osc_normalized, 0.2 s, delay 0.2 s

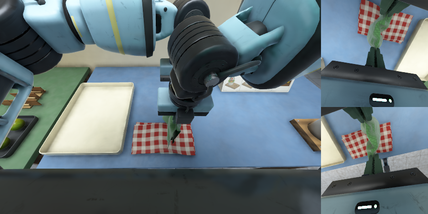R 349 -50 212, 11 -1 -99, -2 -100 0, 4. L 446 -54 214, -9 0 -100, 0 100 0, 3. Base. Head 0 54. Camera 189 0 495, 59 0 -81, 0 -100 0

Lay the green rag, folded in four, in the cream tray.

[0.000, 0.000, 0.000, 0.000, 0.000, 0.000, 0.90, 0.000, 0.000, 0.000, 0.000, 0.000, 0.000, 0.97, 0.016, 0.209, -0.002, 0.000, 0.000]
